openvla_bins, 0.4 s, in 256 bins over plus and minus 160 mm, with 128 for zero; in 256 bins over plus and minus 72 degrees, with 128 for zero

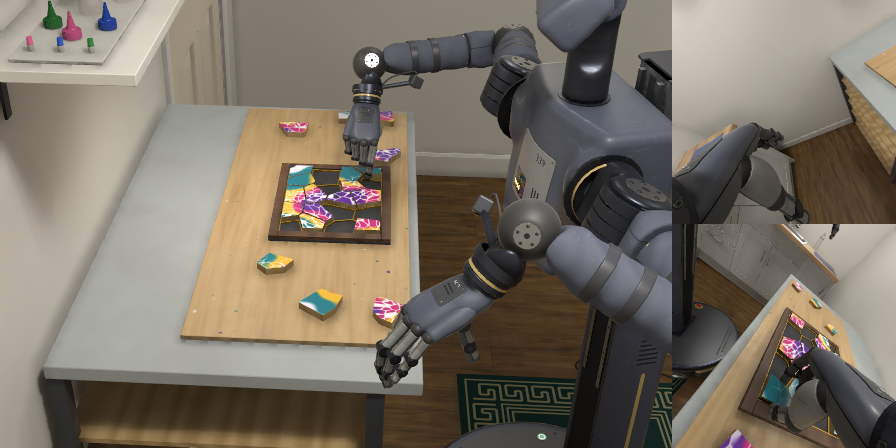R 72 -120 2009, -1 84 54, -13 54 -83, 19, tips 15 23 124, 16 70 125, 7 45 63, -11 43 56, -22 42 51. L 117 173 1187, -1 84 54, 98 -10 17, 96, tips 15 12 123, 21 -106 124, 4 -106 125, -13 -107 122, -28 -104 102. Base. Camera 1867, 1 -84 -54

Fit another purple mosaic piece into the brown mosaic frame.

128 126 127 128 128 128 58 128 127 128 128 128 128 128 128 128 128 128 128 128 128 128 128 128 128 128 128 128 255 128 128 128 128 128 128 128 128 128 128 128 128 128 128 128 128 128 128
